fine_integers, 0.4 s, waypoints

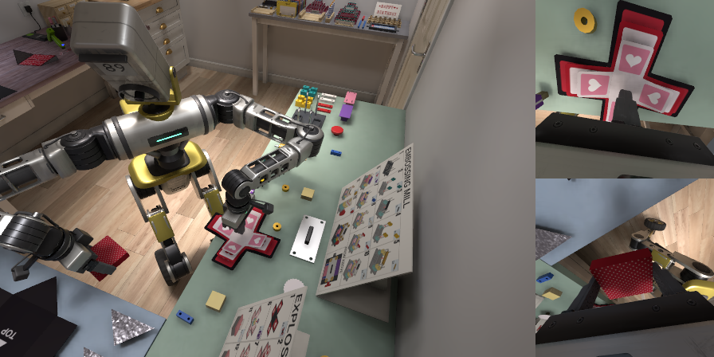R 310 -282 104, -12 28 -95, -92 -39 0, 86. L 375 88 37, -1 0 -100, 54 -84 -1, 0. Base. Camera 820 -109 774, -58 38 -72, 52 85 2
30993,-28190,10408,-24572,16284,3833,8617,37534,8847,3707,-30095,-8800,67,0,0,0,0

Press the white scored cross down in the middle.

31086,-28219,10409,-24571,16284,3837,8385,37639,9017,1307,-30096,-8821,67,0,4,-6,-4
